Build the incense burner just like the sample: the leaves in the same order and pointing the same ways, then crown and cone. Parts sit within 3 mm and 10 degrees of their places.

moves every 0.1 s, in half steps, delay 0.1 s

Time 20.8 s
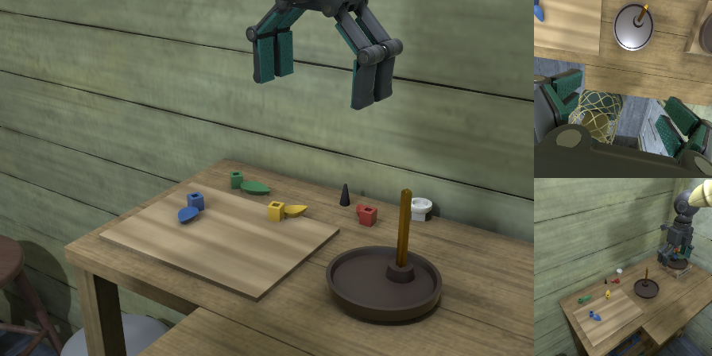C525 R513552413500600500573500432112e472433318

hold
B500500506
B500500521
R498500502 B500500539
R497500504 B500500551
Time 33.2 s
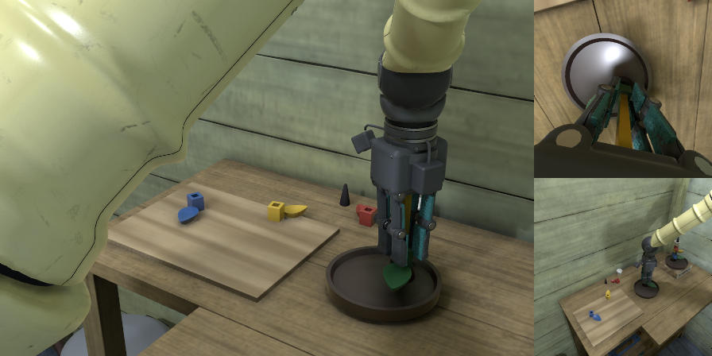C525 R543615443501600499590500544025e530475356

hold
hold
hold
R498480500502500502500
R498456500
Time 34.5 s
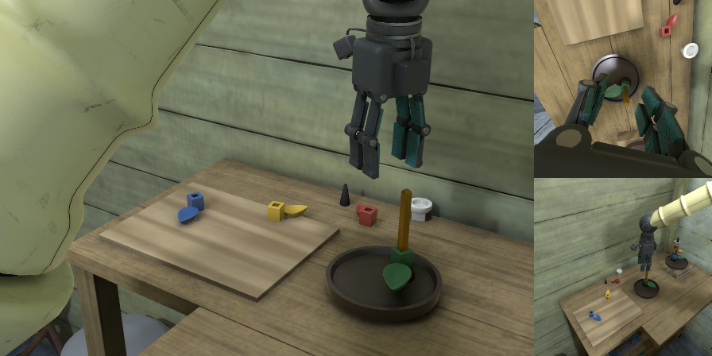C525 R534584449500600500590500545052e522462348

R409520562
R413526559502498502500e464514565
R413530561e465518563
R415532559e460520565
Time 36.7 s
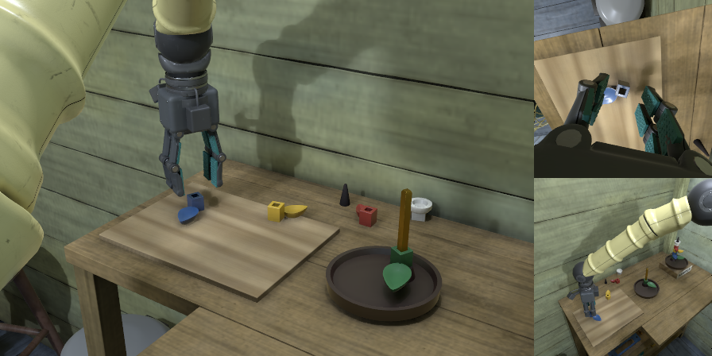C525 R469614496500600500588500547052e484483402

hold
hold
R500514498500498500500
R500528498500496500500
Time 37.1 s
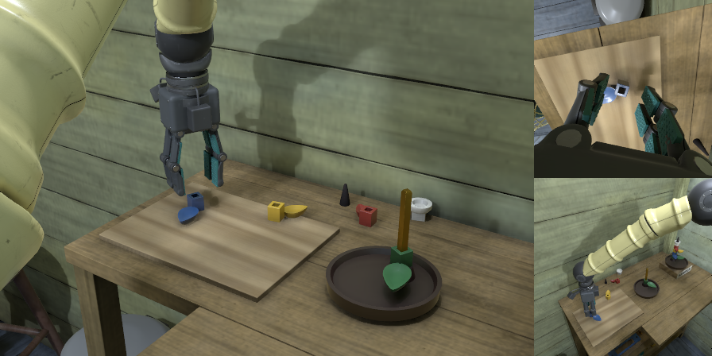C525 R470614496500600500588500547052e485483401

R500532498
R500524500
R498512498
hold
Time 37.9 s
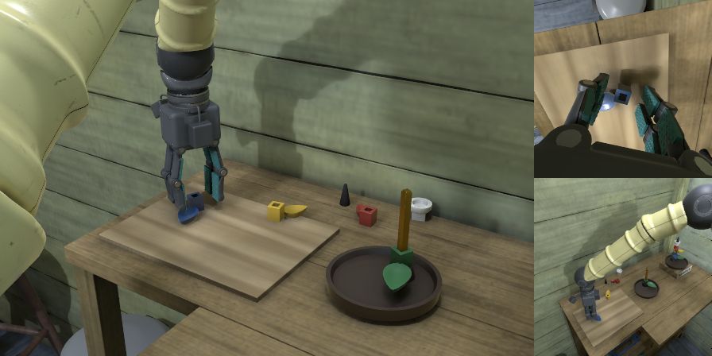C525 R470621496500600500587500549052e485487404

hold
hold
R500496500
R500478500
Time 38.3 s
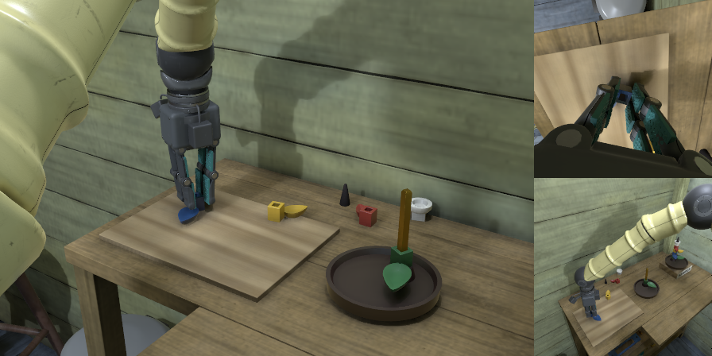C525 R470621496500600500587500549020e485487404

R504454498500502500500e510478481
R518430486500518500500
R539418471500536500500
R559426458500546500500
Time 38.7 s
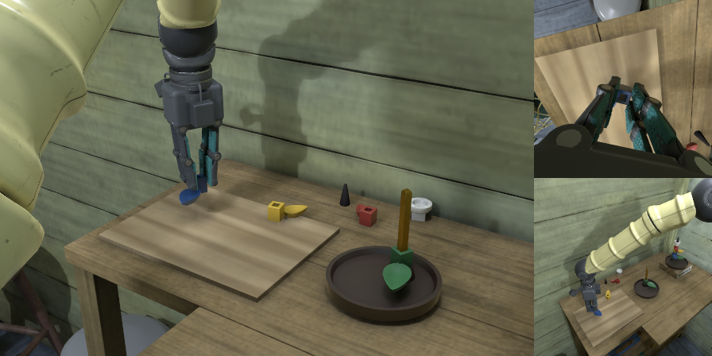C525 R472610494500600501591499540020e486481399

R574440449498550502500
R584454443498550502500
R587458441498552500500
R585460441498552498500
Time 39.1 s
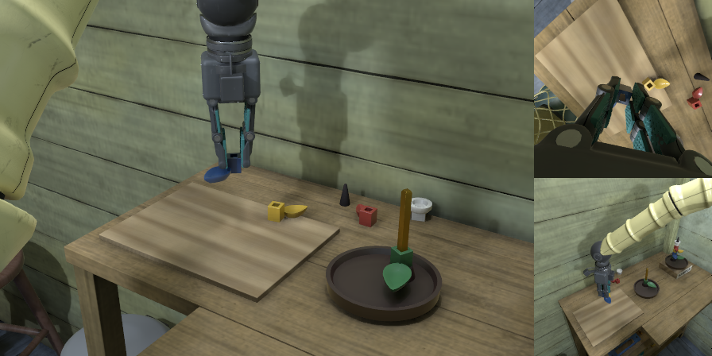C525 R489597482499600501600501504020e488469387

R585460441498552498500
R585462441498552500500e514464448
R587462441500552500500e516466448
R587462441500550500500
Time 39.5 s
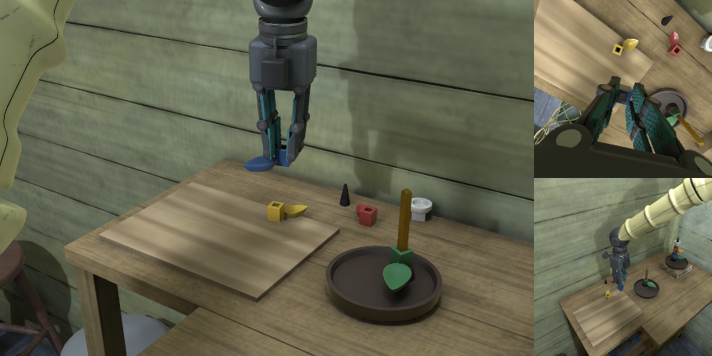C525 R507589469500600500594501465020e491460375

R585462441498550498500
R585464439498552498500
R587468441500552500500
R589474439500552500500
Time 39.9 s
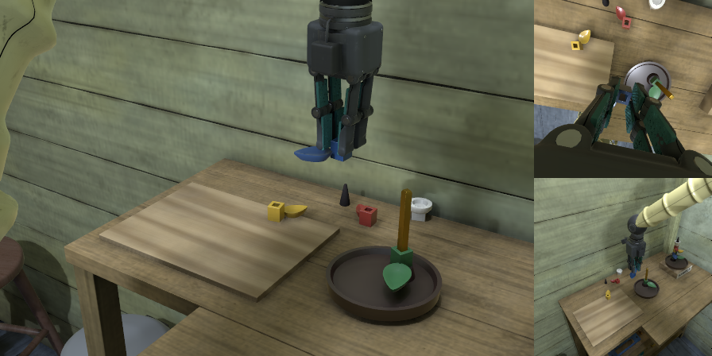C525 R526581455500600500573500432020e492453365

R585482441498550500500
R567490454498538498500
R546496468498526498500
R524498483500514498500
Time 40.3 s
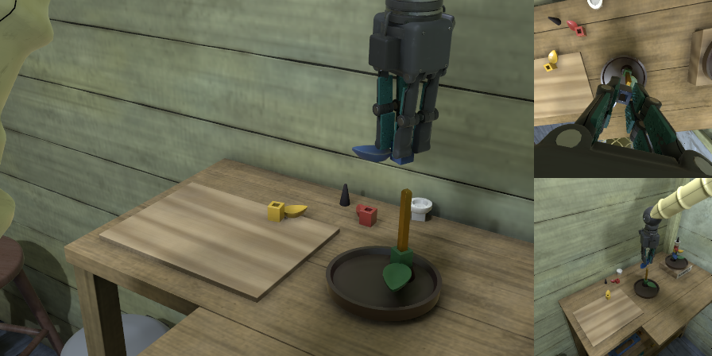C525 R542577444500600500548501412020e494450359

hold
R500500500
hold
hold
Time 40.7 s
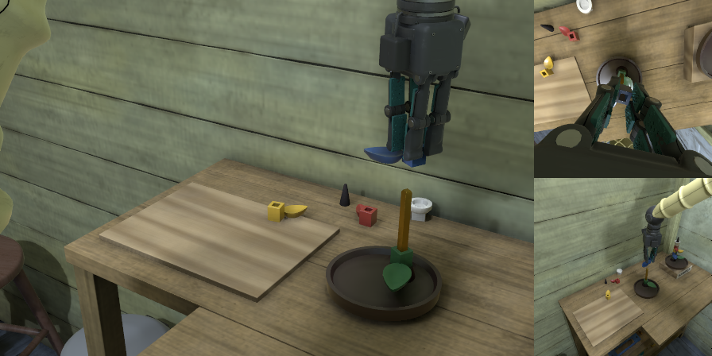C525 R544577443500600500544500410020e493450358

hold
R494518501498500500500
R492536503496500500500e512516519
R494540503e514516518
R498530500e510512513
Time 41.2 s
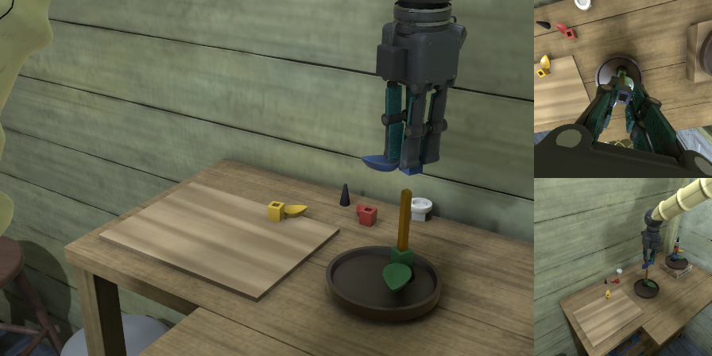C525 R544581443500600499544499410020e495452360

R498518498e505508507
R498512500e503506506
R498510502
R498514500
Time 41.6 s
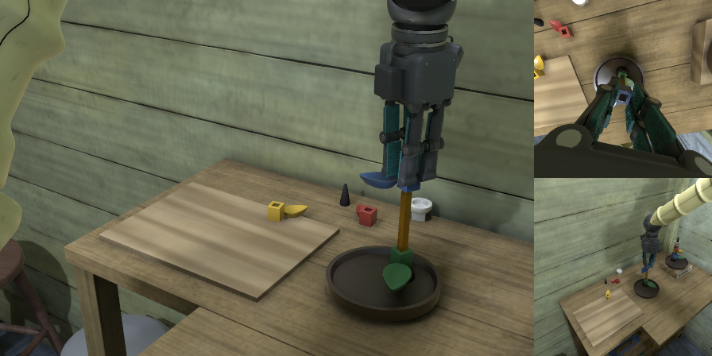C525 R543586443500600499544499410020e496453362

R498526500
R500544500
R500558500
R500566500
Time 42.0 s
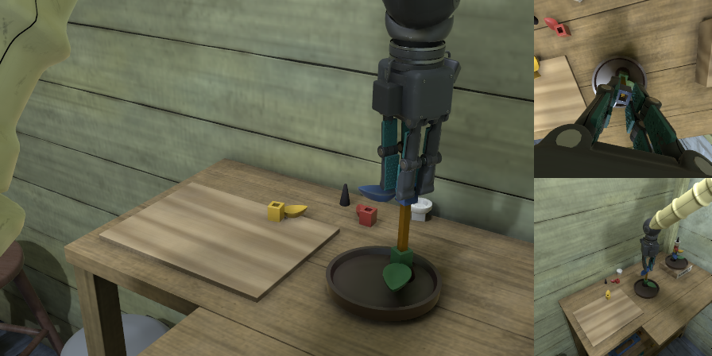C525 R543592443500600499544499410020e497456365

R500562500
R500552500
R500536500
R500520500
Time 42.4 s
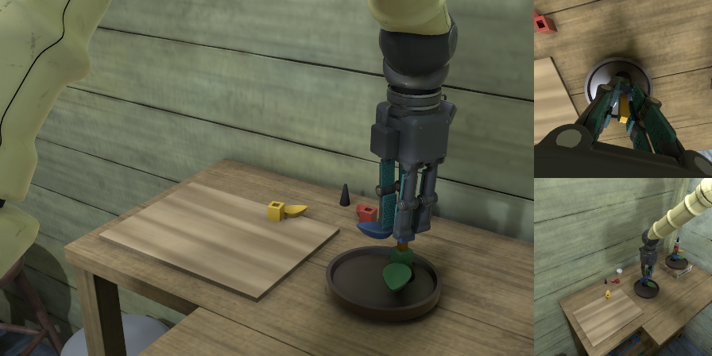C525 R543606443500600498544499410020e500462371

R500510500
hold
hold
R500500500500500500532
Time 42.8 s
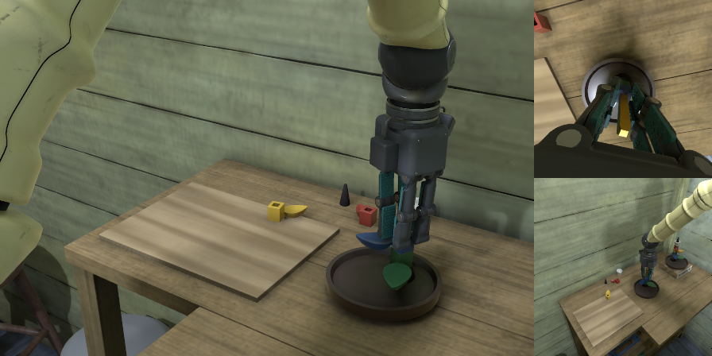C525 R543609443500600499544499410020e501463373

hold
hold
hold
hold
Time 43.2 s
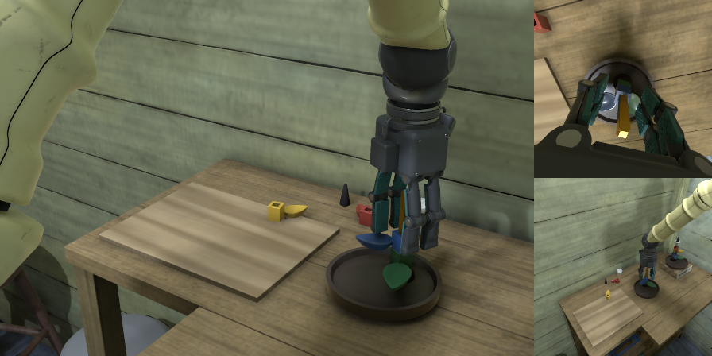C525 R543609443500600499544499410052e501463373

hold
R500478500
R500452500
R498422500
R494404503
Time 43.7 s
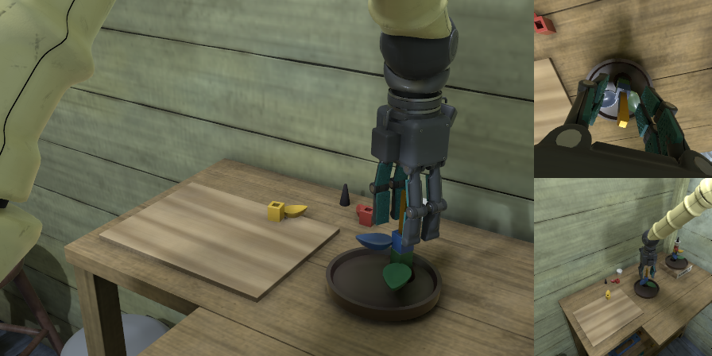C525 R543604443500600499544499410052e500461370

R478408521500488500500
R457428544500476502500
R437466564500472502500e485500512
R429500575500472500500e484516536
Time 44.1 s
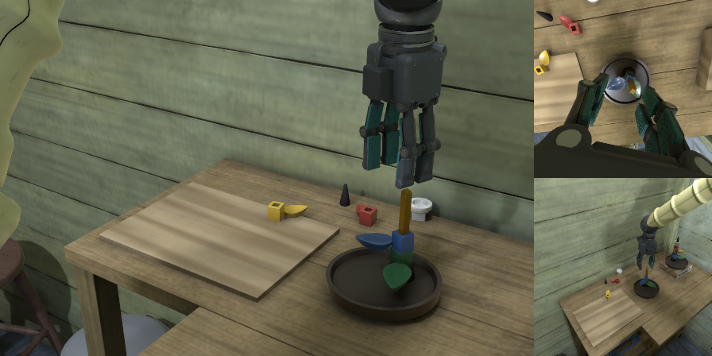C525 R539585448500600499552500414052e494454364

R425524580500470500500e486528550
R425538576500470500500
R430546571500470500500
R432552569502470502500
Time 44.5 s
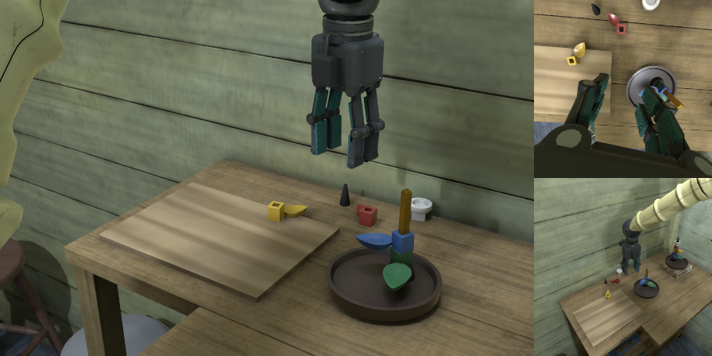C525 R523589464500600499569499428052e491459374

R434558569502470502500
R436562566502470500500
R443566559502472500500
R453568548502476500500
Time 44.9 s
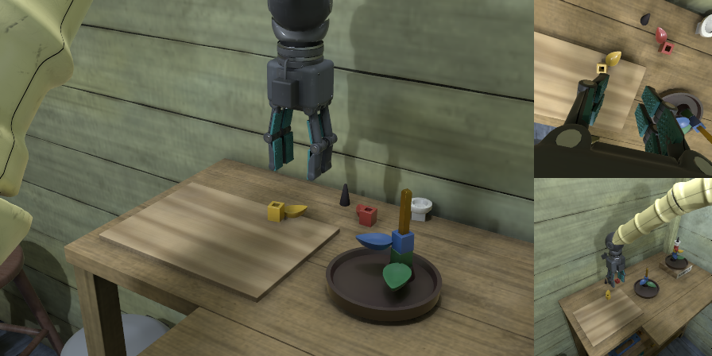C525 R509601479500600499584499445052e488469387

R471558530502482502500
R486542514502490502500
R496522502502496500500
R498508498502498500500
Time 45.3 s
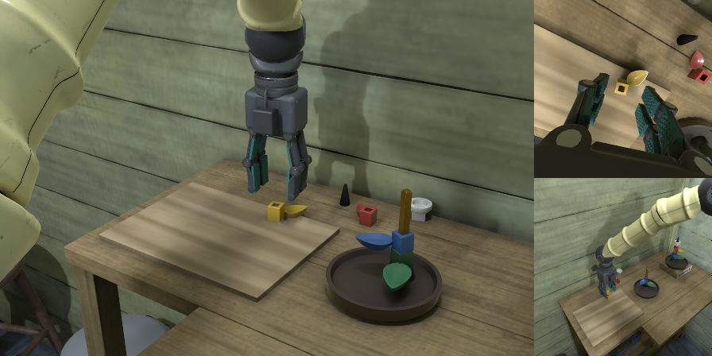C525 R502613487500600499591500457052e488478396

hold
hold
R500514500500498500500
R500528500500496500500
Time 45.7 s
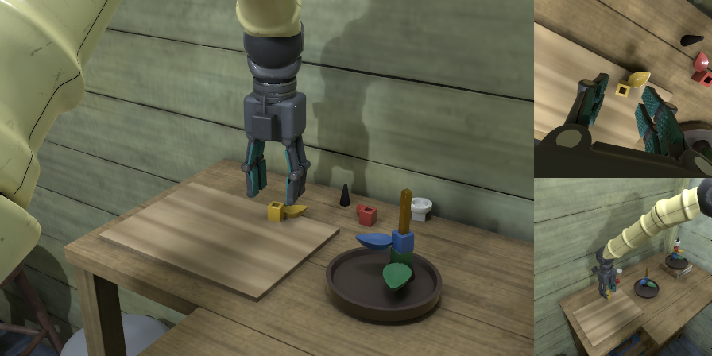C525 R502614487500600500591500458052e488478396

R500532500
R500526500
R500514500
hold
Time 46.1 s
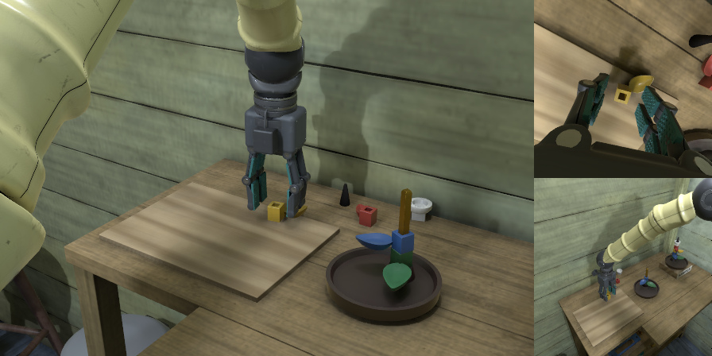C525 R502620487500600500592500460052e489482398

hold
hold
R498500500500500500460
hold
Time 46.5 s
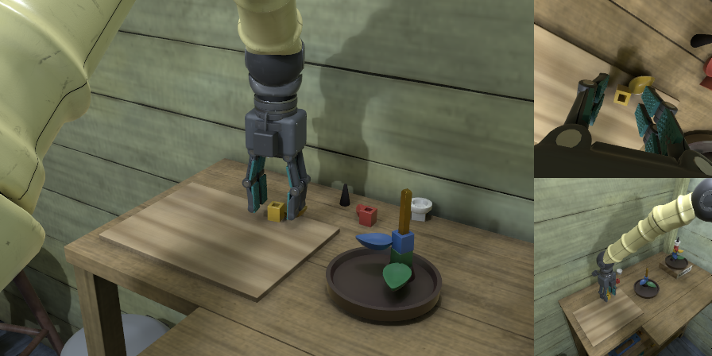C525 R502621487500600500592500460052e489482399

hold
hold
hold
hold
R500488500
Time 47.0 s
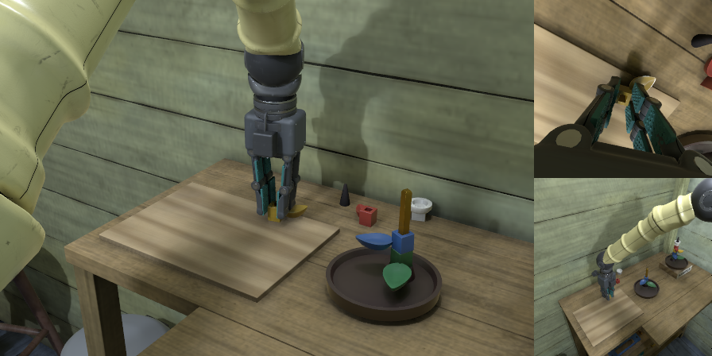C525 R502621487500600500592500460020e489482399

R500468500500500500490
R503450496500510500500
R508438487500530500500e487460473
R518434480500546500500e480454470
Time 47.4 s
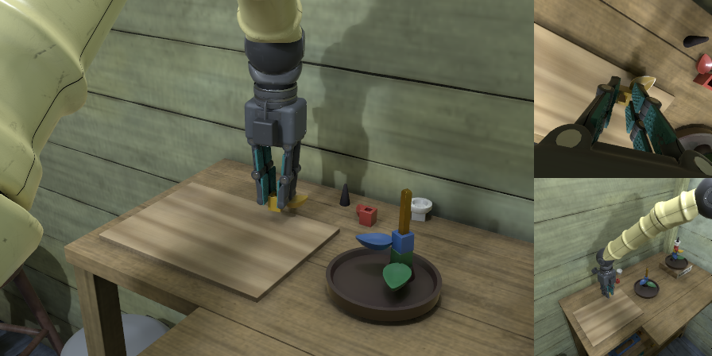C525 R503615486500600500590500457020e488478396

R527438473500558500500e474456471
R532446466498562500500e473460473
R536454461498562500500e473462473
R539456459500564500500e473464475
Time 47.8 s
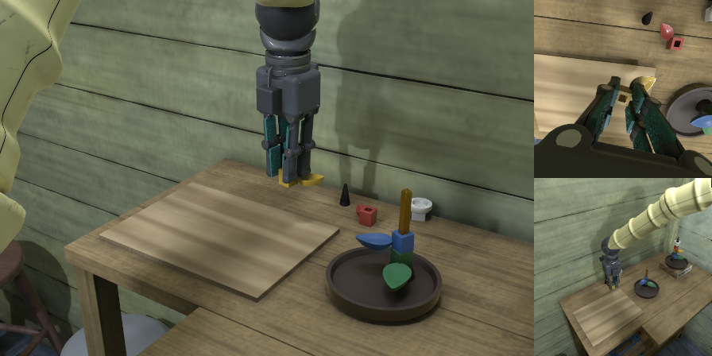C525 R508602481500600500566500425020e483469390

R541460457500564500500e473468475
R541460457498564500500e473472479
R541462455498564500500
R541462455498564500500
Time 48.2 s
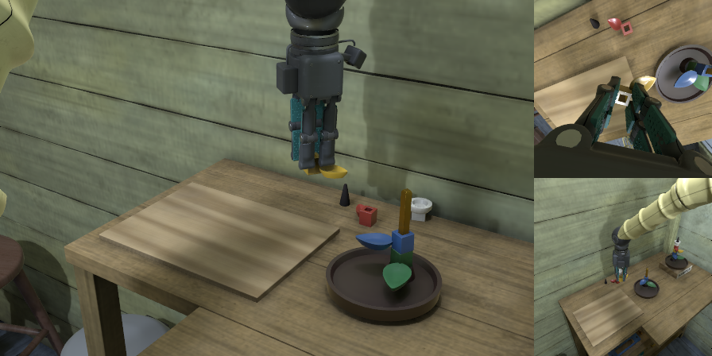C525 R516593471500600501523501403020e477461384

R541462455498562498500
R543464456500562498500
R543466454500564500500
R545470452498564500500
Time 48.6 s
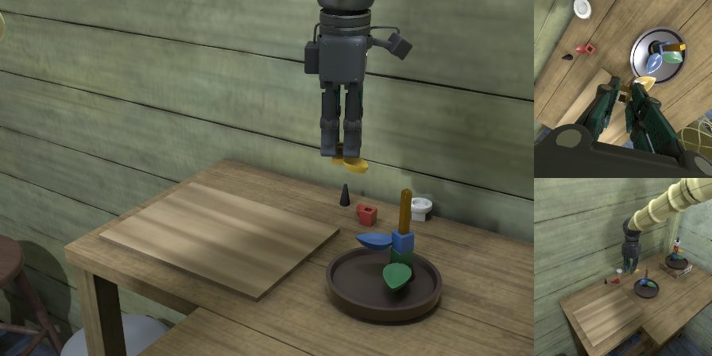C525 R525585461500600500476501403020e470456380

R545474452498562500500
R545478452500562500500
R546482450500564498500
R545488452498558498500
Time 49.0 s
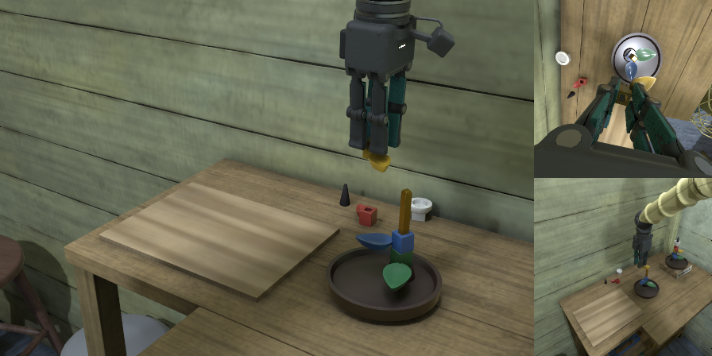C525 R535579451499600501433500426020e466454379

R538494461498548500500
R525500475500534500500
R512500486
hold
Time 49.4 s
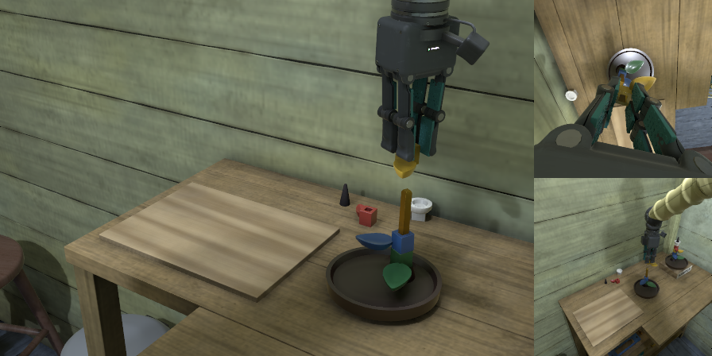C525 R543577442500600500411500455020e464454379

hold
hold
hold
R499520504500502500500
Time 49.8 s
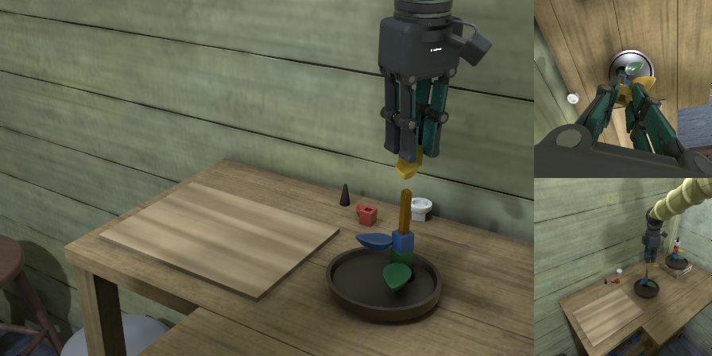C525 R543577442500600500410500456020e463454380

R499538508
R501542508
R500530504
R498516498
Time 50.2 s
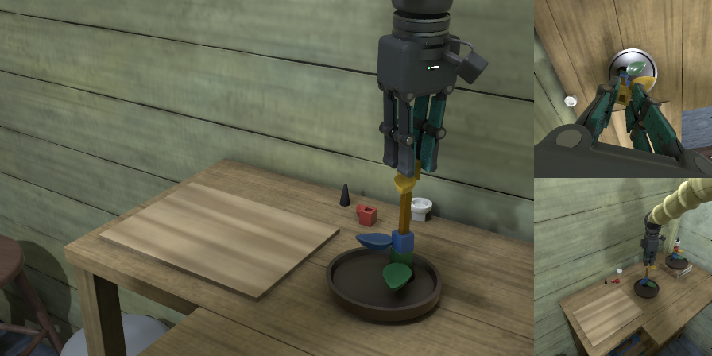C525 R544584443500600500410500456020e465457383

R498510498
R500512500
R500518502
R500530500
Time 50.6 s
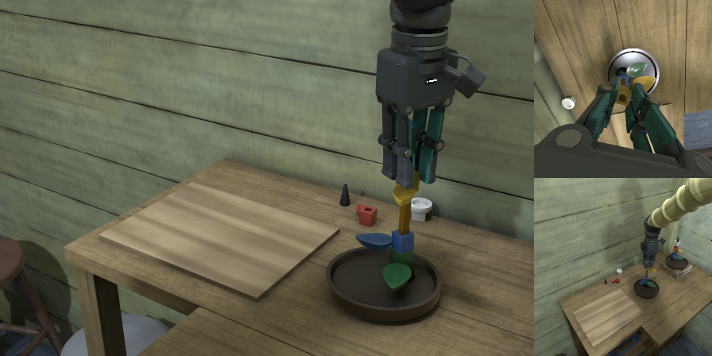C525 R543587443500600500410500456020e466458384

R500546500
R500554500
R500554500
R500538500
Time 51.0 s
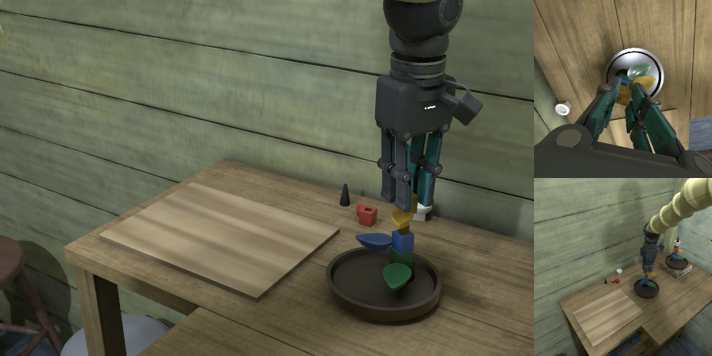C525 R544596443500600500410500456020e469462387

R500522500
R500510500
hold
hold
